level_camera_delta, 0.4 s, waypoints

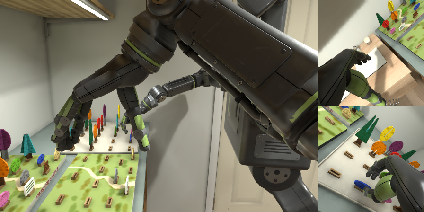R -127 380 1034, -14 99 -2, -99 -14 -6, 24, tips 15 27 124, 24 66 126, 6 67 125, -10 40 66, -21 40 59. L -78 141 335, 0 100 0, 99 0 -13, 96, tips 15 12 123, 21 -106 124, 4 -106 125, -13 -107 122, -28 -104 102. Base. Camera 1282, 1 24 97, 100 -2 0

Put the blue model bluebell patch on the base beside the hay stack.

R501523500500501500485t500506500i500489500m500491500r500500500l500500500 L500500500
